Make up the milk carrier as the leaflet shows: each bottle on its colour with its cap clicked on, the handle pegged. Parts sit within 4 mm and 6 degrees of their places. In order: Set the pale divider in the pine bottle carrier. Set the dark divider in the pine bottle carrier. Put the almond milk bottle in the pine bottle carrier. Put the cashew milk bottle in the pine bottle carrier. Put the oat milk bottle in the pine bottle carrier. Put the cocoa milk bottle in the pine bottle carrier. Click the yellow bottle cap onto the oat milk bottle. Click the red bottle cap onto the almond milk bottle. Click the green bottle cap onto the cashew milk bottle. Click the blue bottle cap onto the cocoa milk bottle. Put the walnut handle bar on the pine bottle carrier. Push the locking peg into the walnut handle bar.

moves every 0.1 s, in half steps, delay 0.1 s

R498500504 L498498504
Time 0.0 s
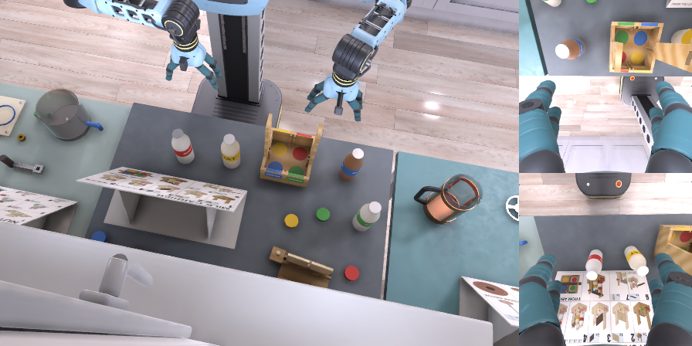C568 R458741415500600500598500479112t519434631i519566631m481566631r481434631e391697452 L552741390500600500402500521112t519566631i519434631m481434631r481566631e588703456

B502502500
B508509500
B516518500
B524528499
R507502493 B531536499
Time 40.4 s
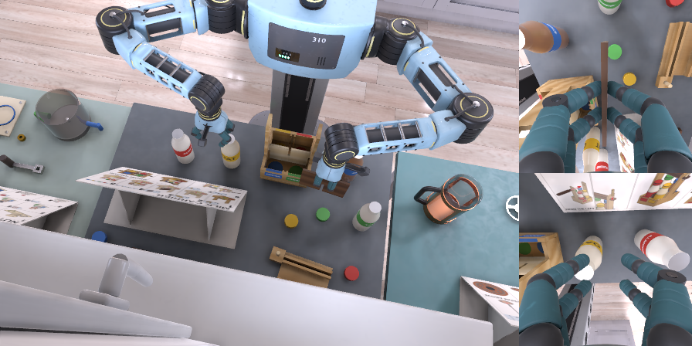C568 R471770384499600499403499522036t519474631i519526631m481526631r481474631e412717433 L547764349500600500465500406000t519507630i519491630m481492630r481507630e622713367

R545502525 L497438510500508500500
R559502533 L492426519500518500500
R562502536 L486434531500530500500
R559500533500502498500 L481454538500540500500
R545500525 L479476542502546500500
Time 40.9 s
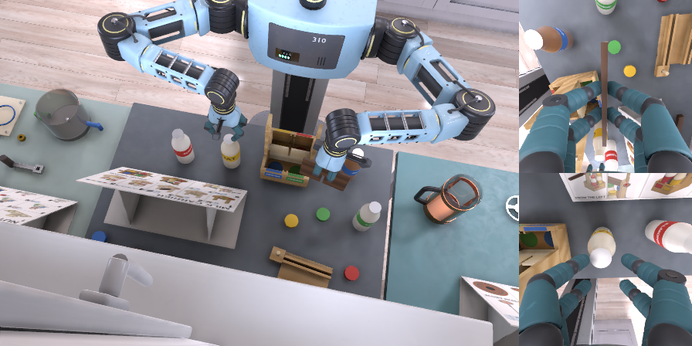C568 R481770390499600499403499523036t519474631i519526631m481526631r481474631e415716426 L545752353500600500452500412000t519507630i519491630m481492630r481507630e620708367

R532500518 L479486542502548500500
R517500512 L477492544502548500500
L476492546500546500500
L476494546500546500500
L479494544500546500500
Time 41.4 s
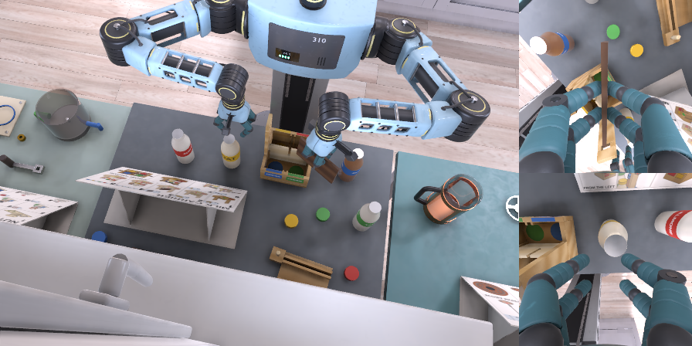C568 R485770392500600500403500523036t519474631i519526631m481526631r481474631e416716424 L540750362500600500425500434000t519507630i519491630m481492630r481507630e615707365

L479496544500548500500
R502500500 L479496544500548500500
L479500544502548500500
L479502544502546500500e475498493
L479508544502546500500e475500493
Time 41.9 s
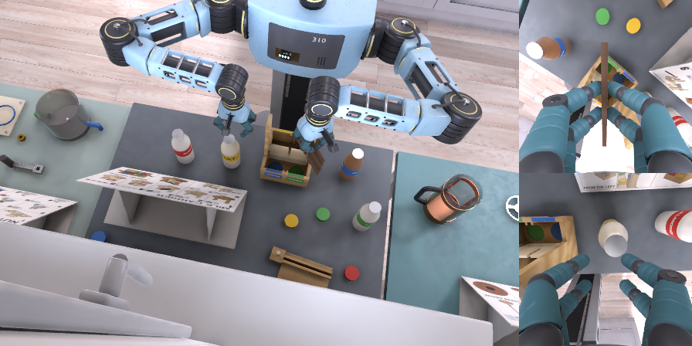C568 R485770392500600500403500523036t519474631i519526631m481526631r481474631e416716423 L535749371500600501407501463000t519507630i519491630m481492630r481507630e610707364

L476510546500548500500e471500493
L477516544500548500500e469504492
L477520544500548500500
L479526544500546500500
L479532544500546500500
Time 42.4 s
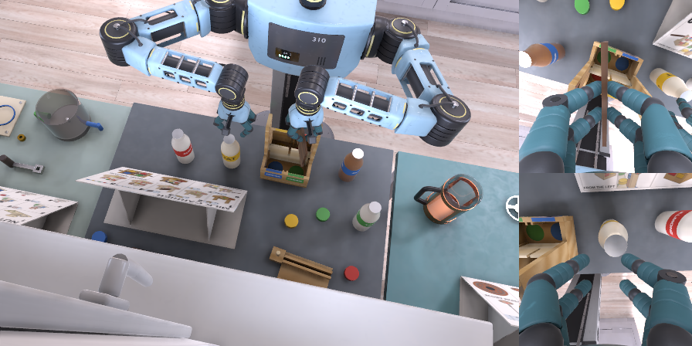C568 R485770392500600500403500523036t519474631i519526631m481526631r481474631e416716423 L531752379501600500400501494000t519507630i519491630m481492630r481507630e605707363

L481546542500544500500
L484560536500540500500t500477487r500464471
L489570527500528500500
L494572517502516500500
L499560508
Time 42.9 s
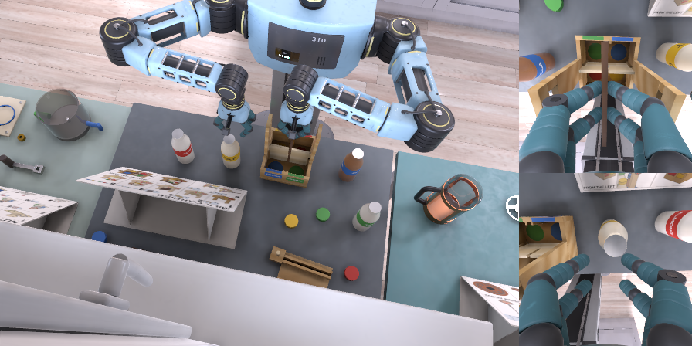C568 R485770392500600500403500523036t519474631i519526631m481526631r481474631e416716423 L527765386502600500403502523000t519507630i519492630m481492630r481507630e597713361

L502542504
L504522502500500502500
L502510502
L502502502
hold
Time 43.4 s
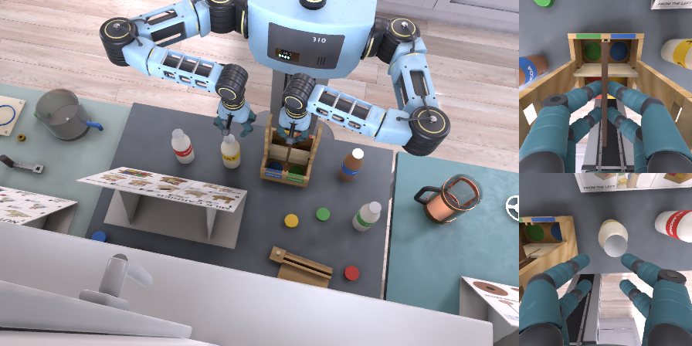C568 R485770392500600500403500523036t519474631i519526631m481526631r481474631e416716424 L527771387501600500403501523000t519507630i519492630m481492630r481507630e598716360

hold
hold
R502498502
R504498502
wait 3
L502504500498500498500
L500508498496498498500
hold
hold
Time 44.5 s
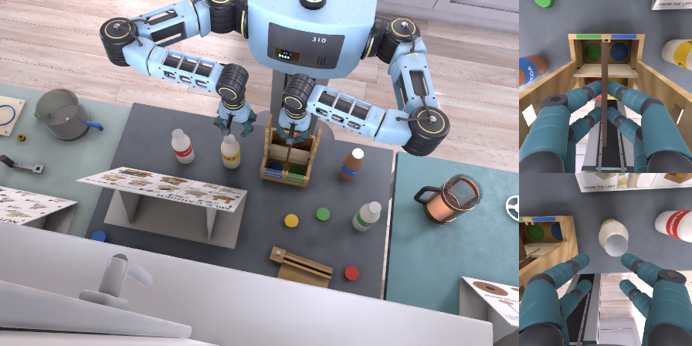C568 R486770392500600500403500523036t519474631i519526631m481526631r481474631e416716423 L527772386502600499403502523000t519507630i519492630m481492630r481507630e597716360

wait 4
L504500502
L504502502502500500500
L504506502
L502510502
L502512502
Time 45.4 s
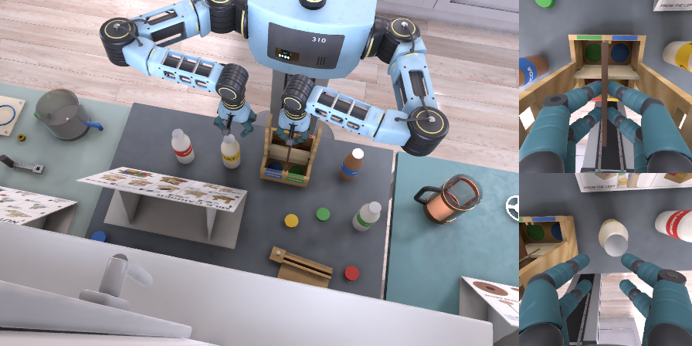C568 R486770392500600500403500523036t519474631i519526631m481526631r481474631e416716423 L527773386502600500403502522000t519507630i519492630m481492630r481507630e597717360

L502514502
L502514502
L502514502
L502512502
L502512502i500538469m500538468
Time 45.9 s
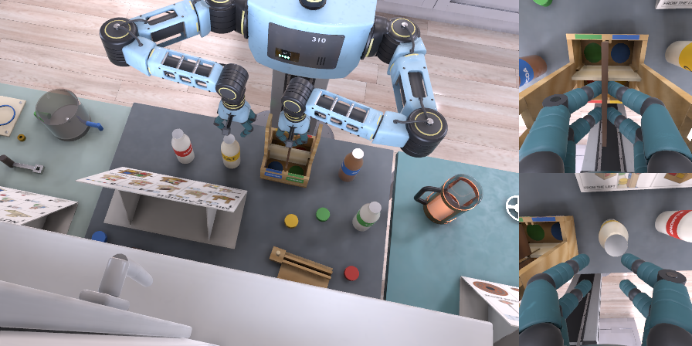C568 R486770392500600500403500523036t519474631i519526631m481526631r481474631e416716423 L527776386502600500403502522000t519507630i519492630m481492630r481507630e597718360

L502514502
L502514502
L502514502
L502514502
L502514500
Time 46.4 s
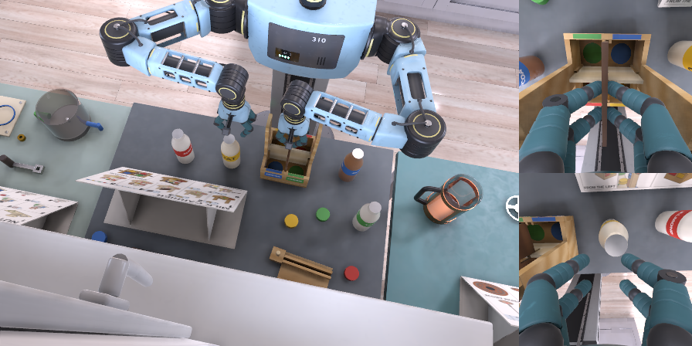C568 R486770392500600500403500523036t519474631i519526631m481526631r481474631e416716423 L527779386502600500403502522000t519507630i519492630m481492630r481507630e597720360

L502514500
L502514500
L502514502
L502512502
L502512502
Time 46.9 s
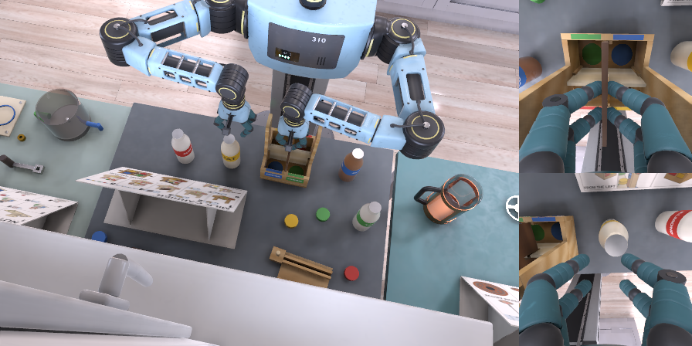C568 R486770392500600500403500523036t519474631i519526631m481526631r481474631e416716423 L527782386502600500403502522000t519507630i519492630m481492630r481507630e597722360

L502514502
L502514502t500478488r500464470
L502514502
L502514502
L502514502
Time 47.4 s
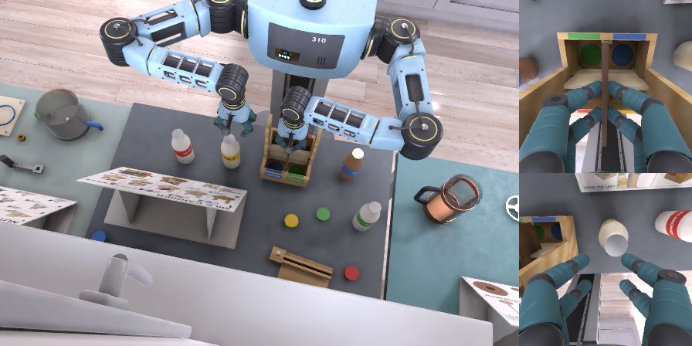C568 R486770392500600500403500523036t519474631i519526631m481526631r481474631e416716423 L527785386502600500403502522000t519507630i519492630m481492630r481507630e597723360

L502514502
L502514502
L502514502
L502514502
L502512502
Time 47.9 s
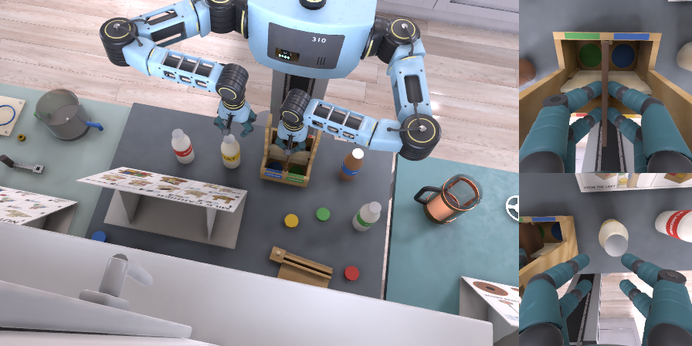C568 R485770392500600500403500523036t519474631i519526631m481526631r481474631e416716423 L527789386502600500403502522000t519507630i519492630m481492630r481507630e597725360

L502512502
L502512502
L502514502
L502514502
L502514502
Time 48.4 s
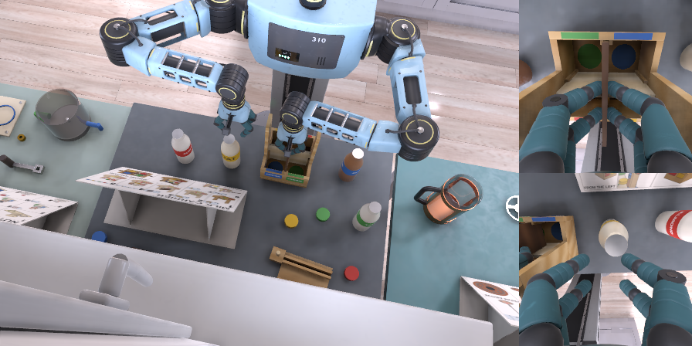C568 R486770392500600500403500523036t519474631i519526631m481526631r481474631e416716423 L527792386502600500403502522000t519507630i519492630m481492630r481507630e596726360

L502514502
L502514502
L502514500
L502514500
L502514500
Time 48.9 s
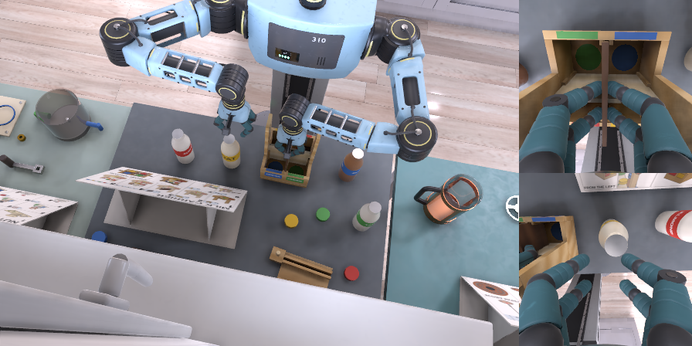C568 R485770392500600500403500523036t519474631i519526631m481526631r481474631e416716423 L527795386502600500403502522000t519507630i519492630m481492630r481507630e596728360

L502514502
L502514502
L502512502
L502508502
L502500502
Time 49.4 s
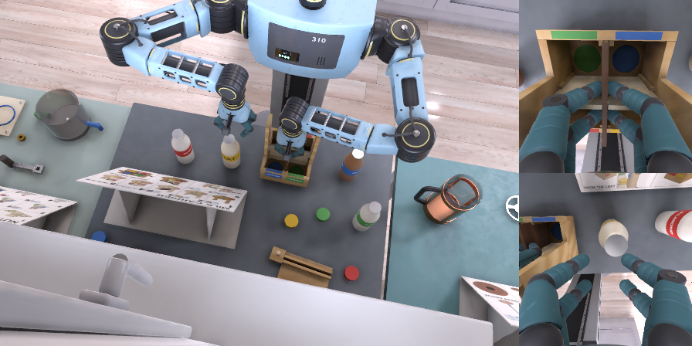C568 R485770392500600500403500523036t519474631i519526631m481526631r481474631e416716423 L527797386502600500403502522000t519507630i519492630m481492630r481507630e596729360

hold
hold
hold
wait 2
R496500502500506500500 L502500500t500480490i500535473m500536472r500466474
R490500501500514500500 Lt500491496i500518490m500518490r500483490
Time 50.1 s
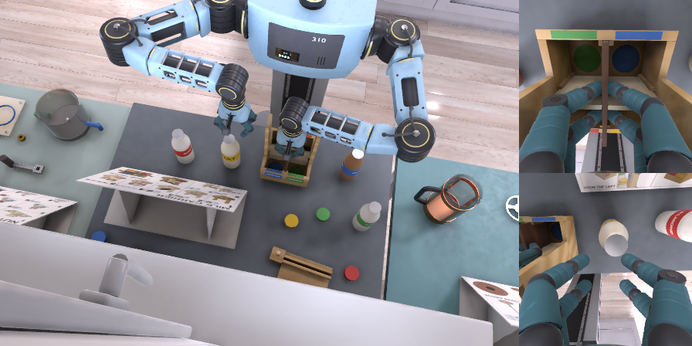C568 R486770392500600500403500523036t519474631i519526631m481526631r481474631e416716423 L527797386502600500403502522000t519507630i519492630m481492630r481507630e596729360

R482500502500526500500 Lt500501500i500499500m500499500r500501500
R476500501500534500500 Lt500502500i500497500m500497500r500502500
R470500502500540500500 Lt500504500i500496500m500496500r500504500
R466500500500544500500 Lt500509500i500492500m500492500r500509500
R466500502500546500500 L502498502t500509500i500492500m500492500r500509500
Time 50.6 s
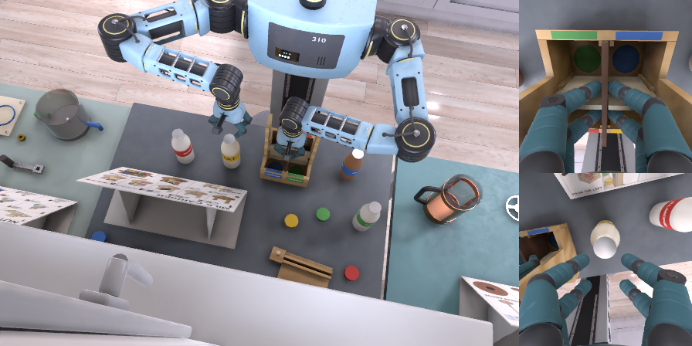C568 R481771392500600500410500543036t519474631i519526631m481526631r481474631e413717429 L527798386502600500403502522007t519511631i519488631m481488631r481511631e596729360

R466500502500546502500 L502494502t500505500i500495500m500495500r500506500
R466500502500546502500 L502480502
R466500502500546502500 L502462502
R464500500500546500500 L502430502
R464500502500548500500 L502404502
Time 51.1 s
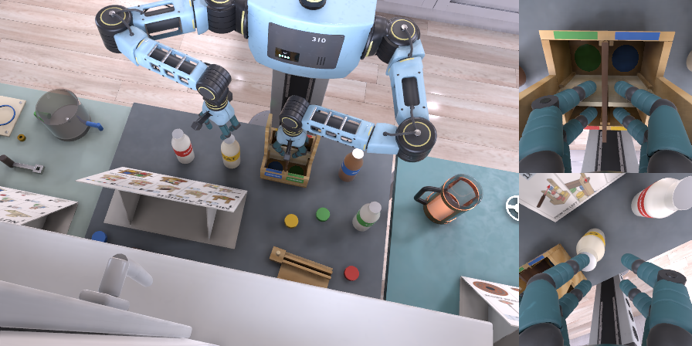C568 R473771392500600500429500571036t519474631i519526631m481526631r481474631e411718437 L527794386502600500403502522020t519518631i519482631m481482631r481518631e597726360

R464500502500546500500 L502380502
R466500502500546502500 L502370500
R466500502500546502500 L504364498
R466500500500546502500 L509364495500496498500t500507500i500493500m500493500r500507500
R466500500500546500500 L520376486500484498500t500508500i500492500m500492500r500508500
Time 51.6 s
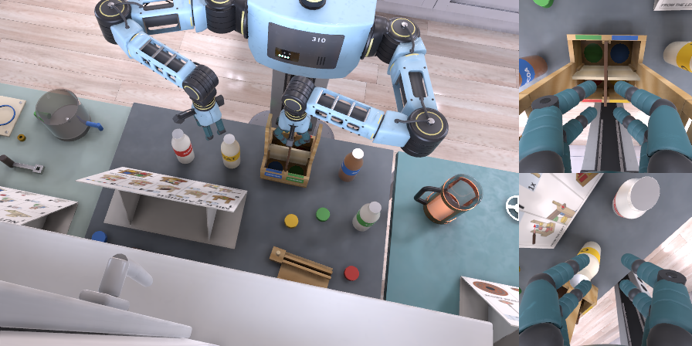C568 R466771392500600500454500589036t519474631i519526631m481526631r481474631e409719443 L527771386502600499403502522020t519518631i519482631m481482631r481518631e598717360

R466500500500546500500 L533394474500470500500
R466500502500546500500 L545424463500460500500
R466500502500546500500 L549450457498454500500
R468500500500546500500 L552474456498452500500
R466500500500546500500 L552486456498450498500
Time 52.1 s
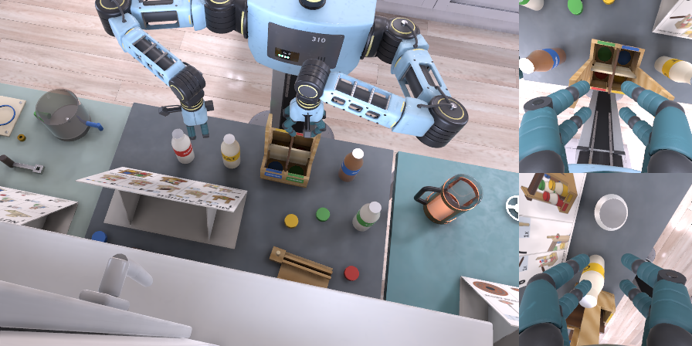C568 R457771392500600500490500599036t519474631i519526631m481526631r481474631e409720452 L534750379501600499400501499036t519526631i519474631m481474631r481526631e608708363

R466500500502546502500 L552496456498452500500
R464500502502546502500 L552500456498452500500
R466500502500546502500 L552504456498452500500
R466500502500546500500 L552506456498452498500
R468500502500546500500 L551512458498452498500
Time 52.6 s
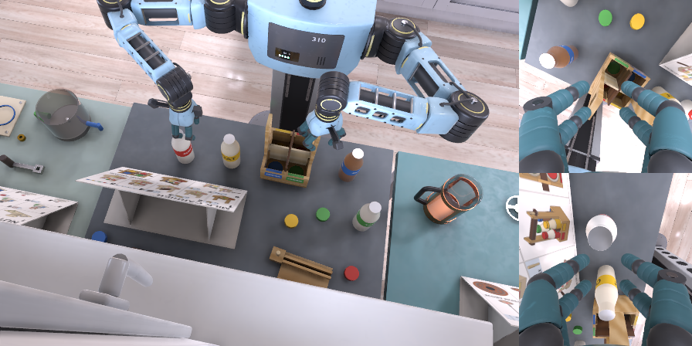C568 R449772392500600500523500597036t519474631i519526631m481526631r481474631e409720457 L544750370502600499407501464036t519526631i519474631m481474631r481526631e619709367

R468500502500542500500 L551516458496452498500e546504522
R472500501500536502500 L551522458496452498500
R476500501500530502500 L552526456496452498500
R484500500500524502500 L552528456498454500500
R488500501500518500500 L552530456498454500500
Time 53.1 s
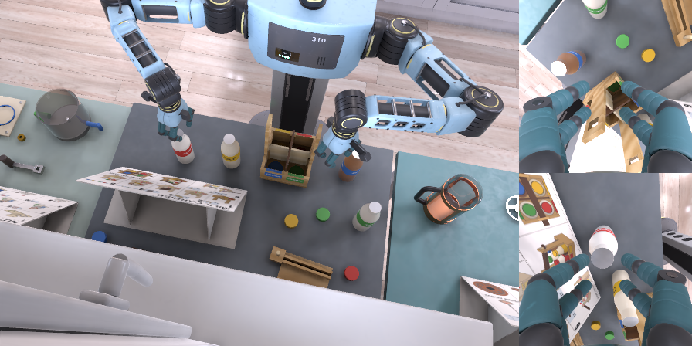C568 R443772392500600500548500588036t519474631i519526631m481526631r481474631e409721460 L554753361503600499423502437036t519526631i519474631m481474631r481526631e627711370

L549530457498454500500
L549530457496452498500
L549530457496452498500
L552530456498452498500
L552530456498452498500
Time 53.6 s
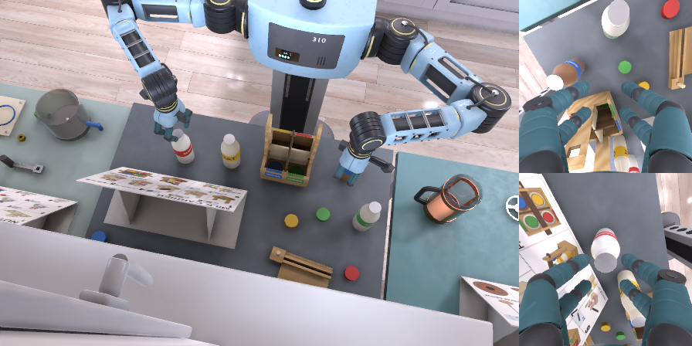C568 R442772391500600500554500584036t519474631i519526631m481526631r481474631e409721460 L564760352504600499449501414036t519526631i519474631m481474631r481526631e634714375

L552530456498452498500
L549530457498452498500
L549530457498454498500
L547528459498456498500
L545526461498458498500
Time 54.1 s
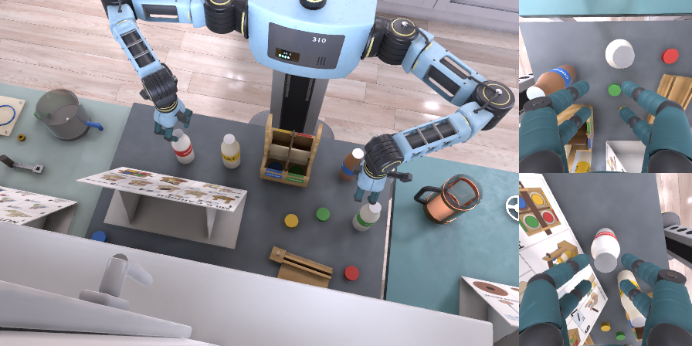C568 R442772391500600500554500584036t519474631i519526631m481526631r481474631e409721460 L574766342506600500481501402036t519526631i519474631m481474631r481526631e639717378

L540522466498462498500
L534518472498468498500
L525514479498476498500
L518510486498484498500
L511506493
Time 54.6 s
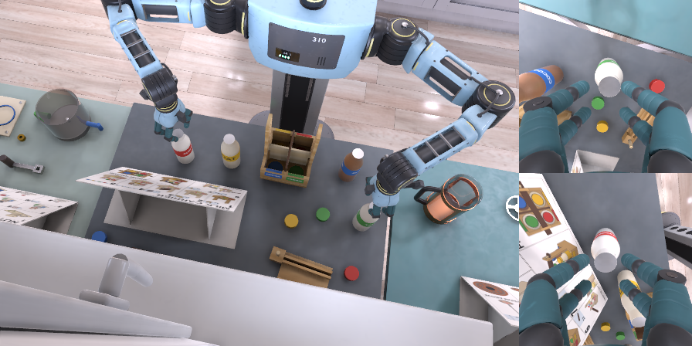C568 R442772391500600500554500584036t519474631i519526631m481526631r481474631e409721460 L583771334507600501509501400036t519526631i519474631m481474631r481526631e640719379

L506502499498496500500
hold
hold
hold
R502512502
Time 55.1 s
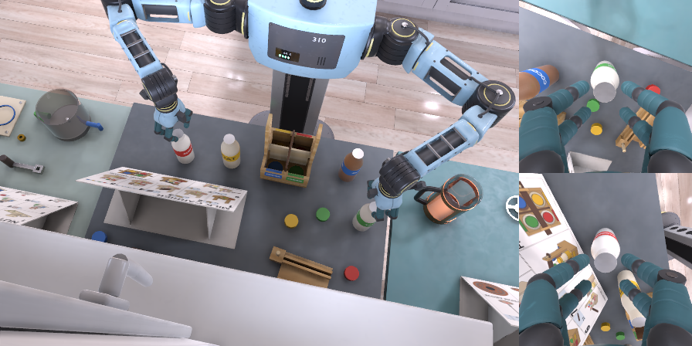C568 R442772391500600500554500584036t519474631i519526631m481526631r481474631e409721460 L584772333507600501512500401036t519526631i519474631m481474631r481526631e641719380

R502524502
R502538504
R500542504t500501500i500498500m500498500r500502500
R500538502500502502500t500505499i500492498m500492498r500508498
R500528502t500501500i500499500m500499500r500501500
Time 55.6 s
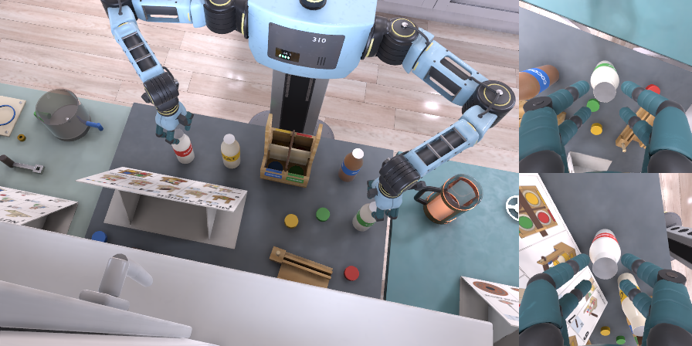C568 R442778392500600501554499584034t519475631i519525631m481525631r481475631e409722460 L584772333507600501512500401036t519526631i519474631m481474631r481526631e641719380

R502516502t500506499i500491498m500491498r500509498
Rt500500501i500501501m500501501r500499501
hold
Rt500505500i500496501m500496501r500504501
Rt500505499i500496499m500496499r500504499
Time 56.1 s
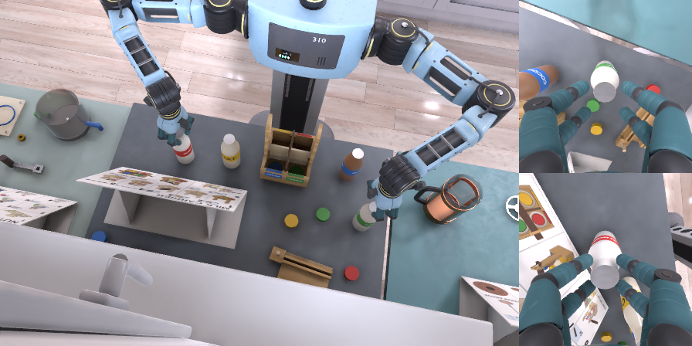C568 R442781392499600501555500583028t519478632i519521631m481521631r481478631e409722460 L584772333507600501512500401036t519526631i519474631m481474631r481526631e641719380

Rt500513495i500482493m500482493r500518493
Rt500505500i500495500m500495500r500505500
Rt500498501i500501501m500503501r500497501
R500498502t500507498i500488496m500488496r500513496
Rt500518490i500472484m500472484r500529484
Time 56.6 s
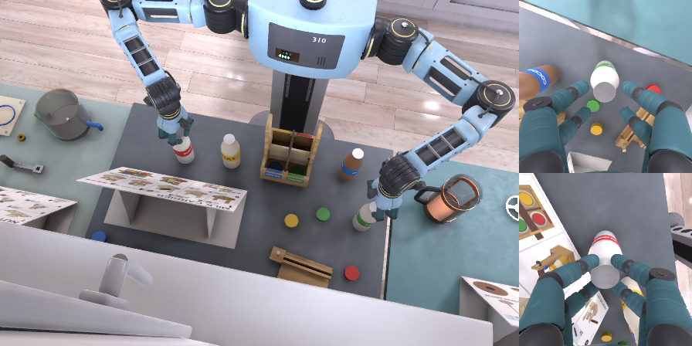C568 R442781392499600500555500583013t519485631i519514630m481515630r481485631e409722460 L584772333507600501512500401036t519526631i519474631m481474631r481526631e641719380

Rt500525485i500464475m500463475r500538474
Rt500522487m500466476
Rt499520489i500467477m500467477r500535476
Rr500534476
hold
